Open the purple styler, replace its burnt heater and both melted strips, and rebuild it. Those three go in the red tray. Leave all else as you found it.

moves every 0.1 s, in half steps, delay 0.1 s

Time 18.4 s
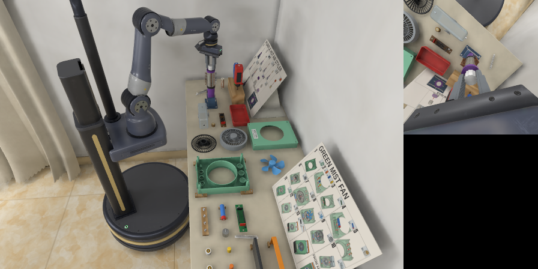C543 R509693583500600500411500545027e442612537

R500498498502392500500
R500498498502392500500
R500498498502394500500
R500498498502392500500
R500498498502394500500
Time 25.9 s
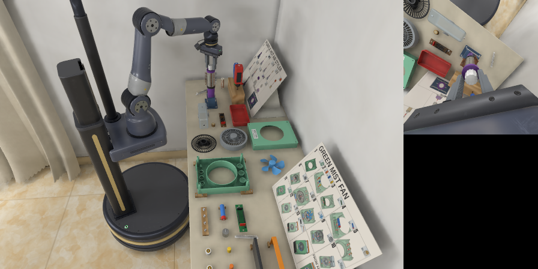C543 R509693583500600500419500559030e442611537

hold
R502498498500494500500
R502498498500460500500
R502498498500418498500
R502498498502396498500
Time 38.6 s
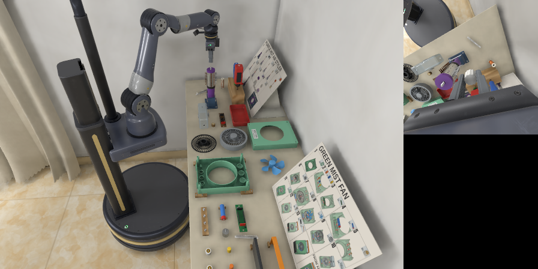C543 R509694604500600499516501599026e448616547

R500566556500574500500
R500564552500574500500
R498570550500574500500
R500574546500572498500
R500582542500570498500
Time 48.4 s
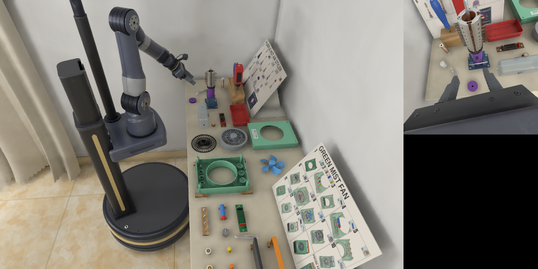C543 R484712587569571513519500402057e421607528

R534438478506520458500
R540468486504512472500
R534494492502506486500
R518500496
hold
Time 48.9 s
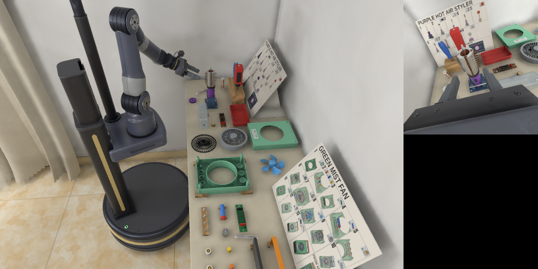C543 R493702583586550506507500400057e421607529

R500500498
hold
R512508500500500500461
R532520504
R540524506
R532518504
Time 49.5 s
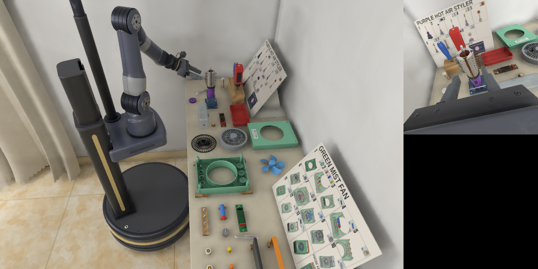C543 R496704583586550506507500400047e424608533

R520510500
hold
hold
hold
hold
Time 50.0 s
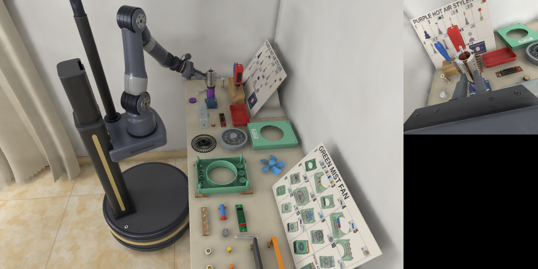C543 R501707584586550506507500400018e427609537

R500500498500500500482
hold
hold
hold
R500494500
R500466500
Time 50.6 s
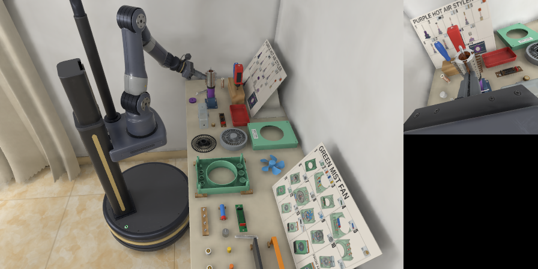C543 R501707584586550506507500400002e427609537

R500434500
R500414498
R500406498
R500412498
R502420498500500502500
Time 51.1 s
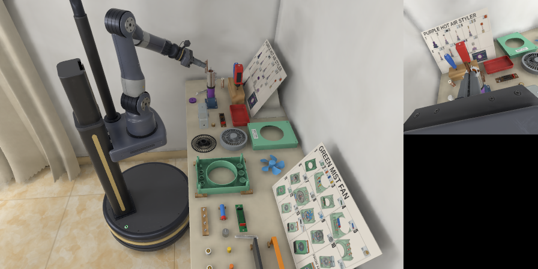C543 R501687584586550506507500400002e419606523

R510428492500506508500
R522440480498514514500
R540472468500522520500
R554506456502530528500
R560536450504540538500
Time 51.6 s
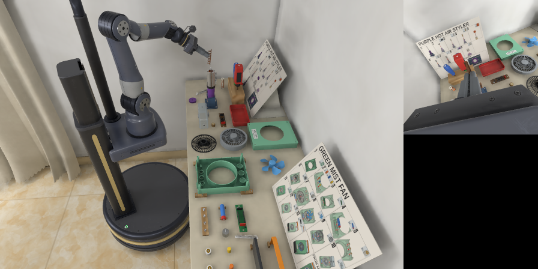C543 R507673579579561496494501400002e415606516

R560556448508548546500
R552564452514552548500
R544566458520554548500
R536564466524552546500
R534564470530552544500
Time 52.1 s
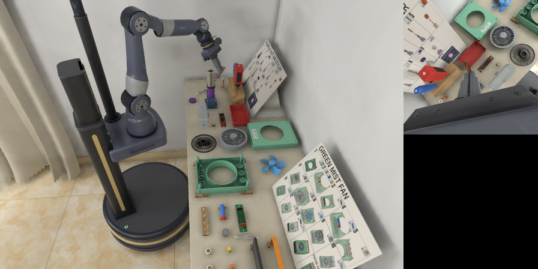C543 R522689566538590478449500414002e432608531

R534566474534552540500
R532564480536552536500
R532564482540552532500
R536568482544552528500
R538574484548552522500
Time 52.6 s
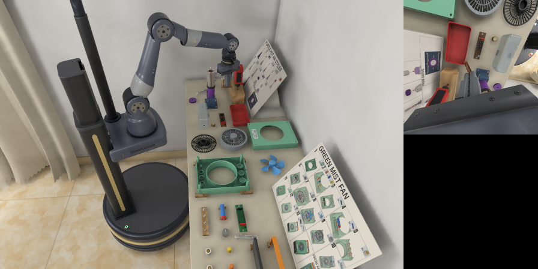C543 R531708560498600504414500450002e456616533

R538580486548552516500
R536586486544548512500
R532588488538540506500
R522580492528528502500
R510562496516516500500
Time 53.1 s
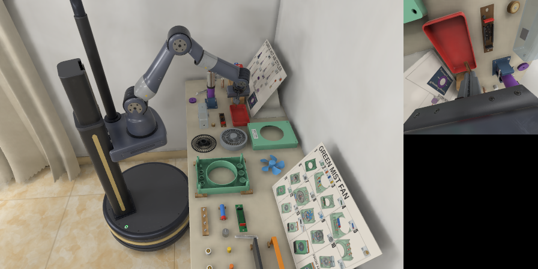C543 R541731556496589545400500491002e474627525

R504534500
R500510500502502500500
hold
hold
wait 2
R496498500
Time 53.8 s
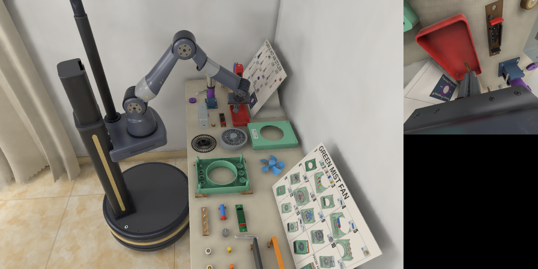C543 R542737556498587550400500496002e479631523

R496498502
hold
hold
hold
R498516498500498500500
R498536496
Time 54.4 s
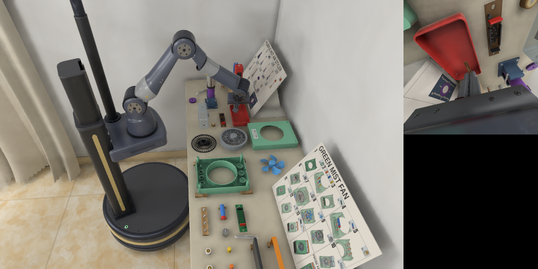C543 R542737556498587550400500496002e479631523

R500542496500496500500
R500538496
R498530498500498498500
R498520498
R498508498
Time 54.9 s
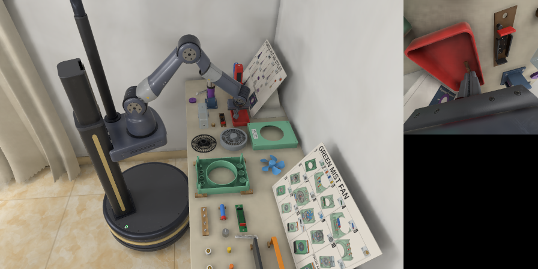C543 R542747555496587550400500493002e484636523

hold
hold
hold
R500498500500500500514
hold
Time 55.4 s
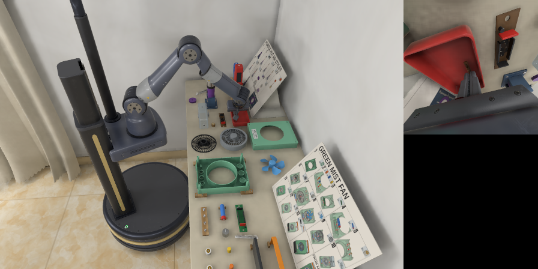C543 R542749555497587550400500493002e485637523

hold
R498500500
R498480488
R500446470
R498424462500490488500
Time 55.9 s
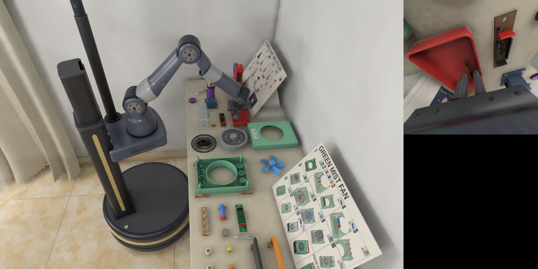C543 R542745553497587550400500493016e484636523

R490426470502470470500
R482434484504454456500
R478446496504448448500
R478454500504446446500
R478460502504444446500
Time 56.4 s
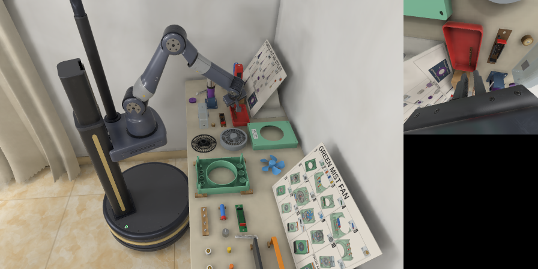C543 R538727548509584553416535459016e470623519

R478466506504446446500
R478468508506446444500
R478468510506444444500
R478468510504444444500
R476470510504446446500
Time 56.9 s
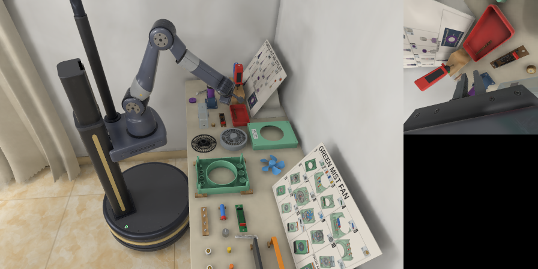C543 R532718550520574565474568431016e460617517

R476470510504446446500
R474470512504446444500
R474472514504446444500
R472472516504444444500
R470472514504444446500
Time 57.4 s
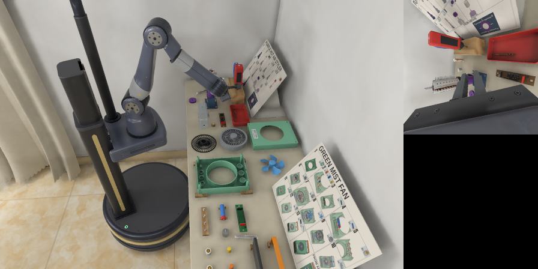C543 R525710554519561577547564439016e455615515

R468474516504446446500
R468474518504446446500
R464474524504444444500
R460474528506446446500
R460482536504450450500
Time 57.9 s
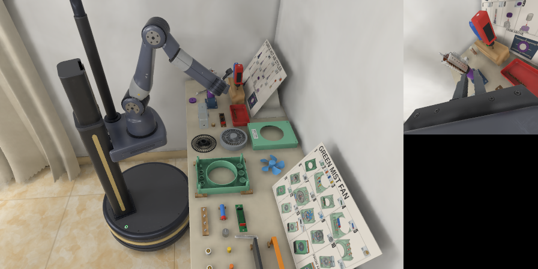C543 R516703560504552586594527479016e453614515

R464494546504456456500
R474500540504470470500
R490502518502488488500
hold
hold
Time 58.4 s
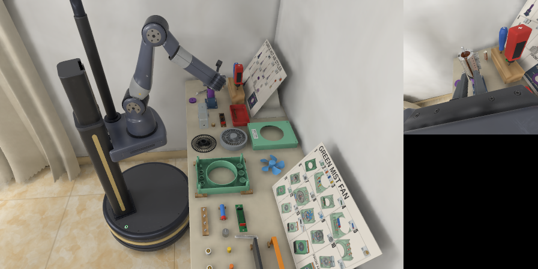C543 R510702568494550587600500507016e453614519

R498498498
R496508510500502500503
R492522532498504500500
R492528540498504502500
R494522532
R498512518
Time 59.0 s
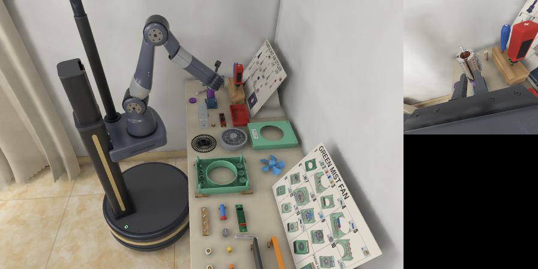C543 R509706574495550586600500505019e454614521

R498504508
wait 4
R500498498
hold
R500500498
hold
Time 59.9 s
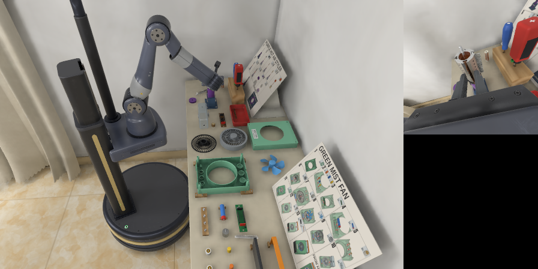C543 R508708576496550586600501505019e455615522

hold
R500498500
R500498500500500500481
hold
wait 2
R500494498
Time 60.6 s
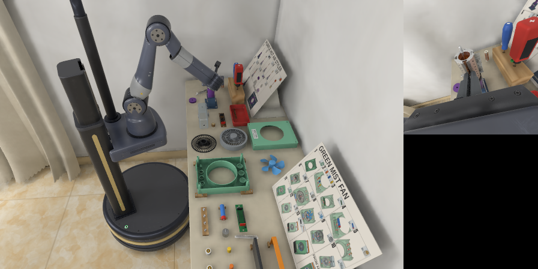C543 R509707576496550586600501505003e455615522

R498466498
R498434500
R498412500
R498406500
R500412500
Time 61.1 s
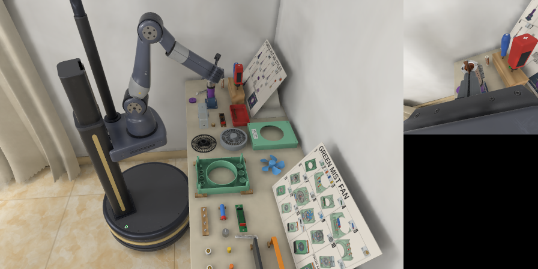C543 R509695576496551586600501505002e446611521

R502426498502500500500
R514448494502506506500
R528472488500516516500
R548502482498530530500
R564528475498542542500
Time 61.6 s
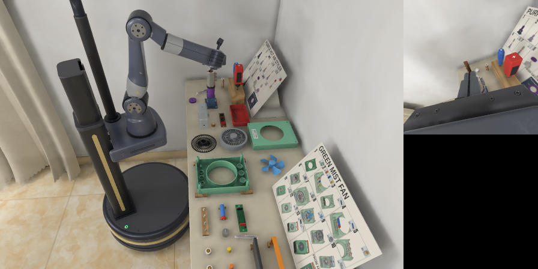C543 R512678575498550586600506499002e438609520

R562542475498548548500
R556544478496552552500
R548542480496554554500
R540540480496554554500
R536542482494556554500
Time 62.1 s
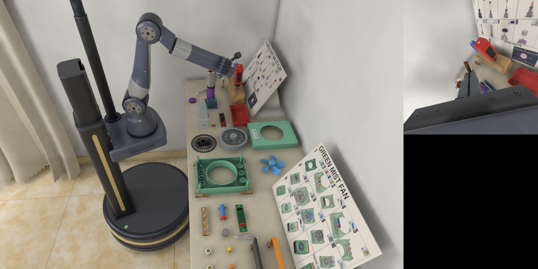C543 R527688569513555583576548457002e448612520

R534542482494554554500
R532540484496554554500
R532540484496554554500
R528540484496554554500
R526542484496554554500
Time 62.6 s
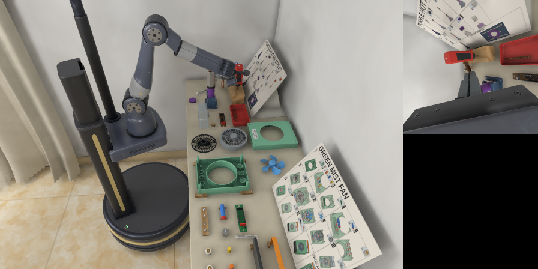C543 R537699564521567571513570430002e453614520

R524542486496554554500
R524544486496554554500
R524548486496554554500
R522550486496556554500
R520552486496554554500
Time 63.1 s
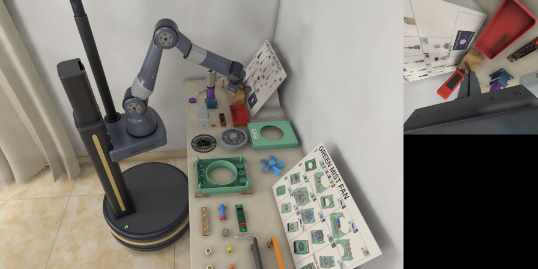C543 R544712560516580558444556439002e464619522

R520554486496554554500
R520564488496554554500
R518572490496552552500
R512574492498542540500
R506564494498530528500
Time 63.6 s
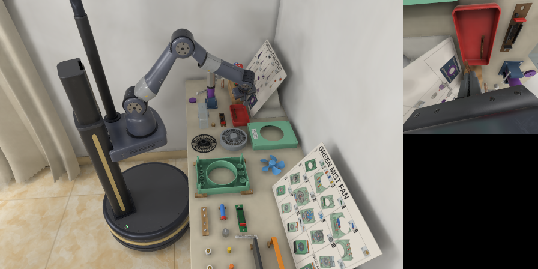C543 R550729557501586550403513479002e479631523

R502534496500516514500
R500510498
hold
hold
R496532500
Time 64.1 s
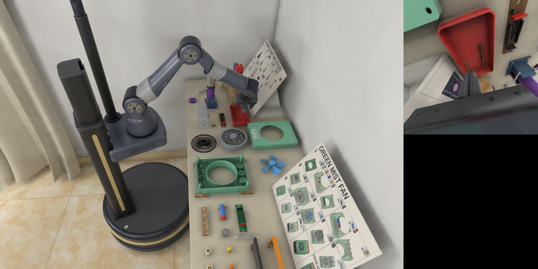C543 R551738556497586550400500493002e485637523

R496560500
R498550498
R500526498
hold
R498500500
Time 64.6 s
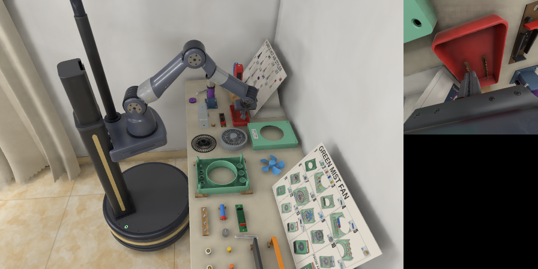C543 R551748556496586550400500493002e489642523

hold
hold
R498500500500500500514
hold
hold
hold
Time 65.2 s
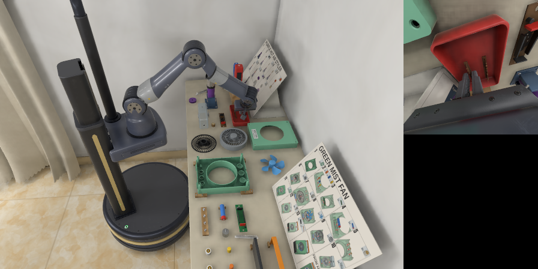C543 R551749556497586550400500493013e489642523

R500478488
R502444468
R498424464498494500500
R490420478496482500500
R480418498492464498500
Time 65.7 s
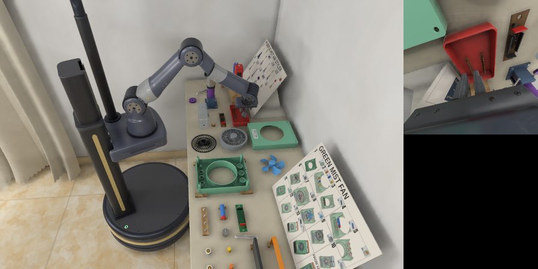C543 R551739551496587550400500491016e486637521

R468414510488446496500
R460418518486434494500
R458428522486430494500
R458436526486426492500
R460444528488426490500
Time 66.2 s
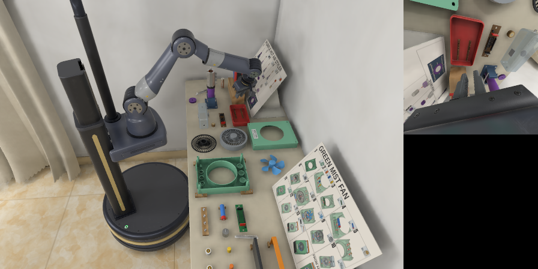C543 R543717553478592533417501444016e478630526

R462448528490426488500
R464452526492428486500
R466454528496428484500
R466458530498430484500
R464458534498428484500
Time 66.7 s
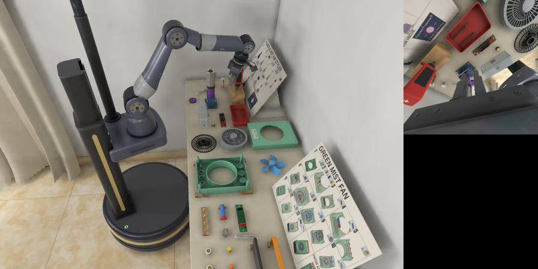C543 R533703561477597507473501404016e468624534

R462456538500428484500
R460458542502428484500
R456458546506430484500
R450458556508432486500
R445462564508436488500
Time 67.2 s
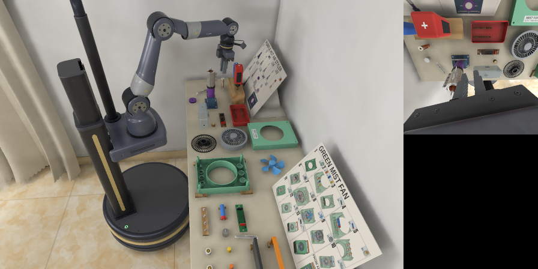C543 R523691573492600496541500409016e453616538

R448480560508450492500
R462506542506470496500
R478514524502484498500
R490508508
hold
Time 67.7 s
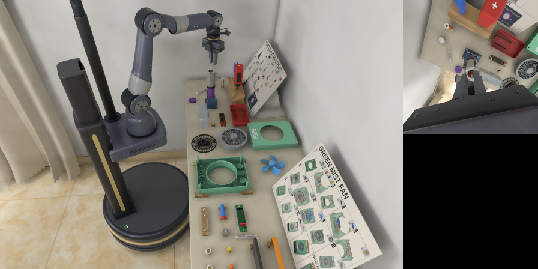C543 R512688587500600500574499432016e444612539

hold
hold
R500500498502500500540
R500500498502500500540
R500498498500500500540
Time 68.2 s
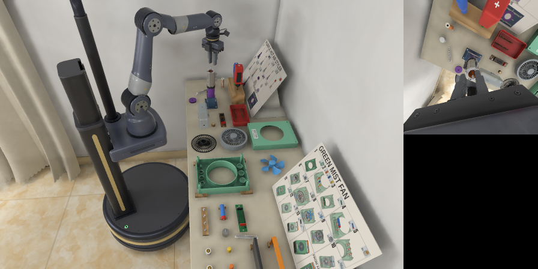C543 R511689587500600500574500433027e444612538

hold
hold
hold
hold
hold
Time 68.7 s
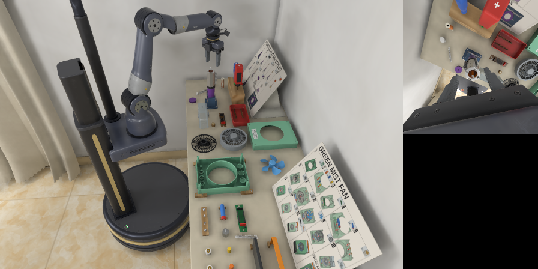C543 R511688587500600500574500433062e444612538

R500518498
R500550498
R500570498
R500578498500502500500
R500568498
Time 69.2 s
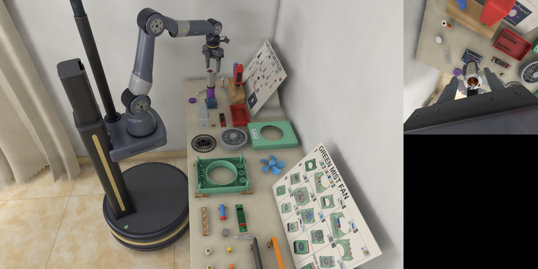C543 R511700587500600500574500433062e446613540

R500542498
R500518498
R498506498
hold
hold
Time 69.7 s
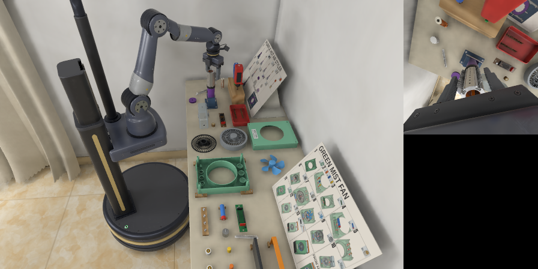C543 R511709587500600500573500432062e449615542

hold
R500498498500500500474
hold
hold
hold
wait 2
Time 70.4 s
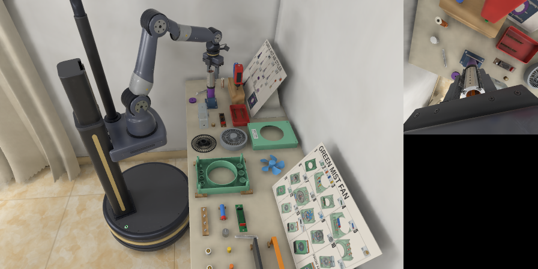C543 R512709587500600500573500432042e449615542

hold
hold
R498500498502500500504
hold
hold
R500500498
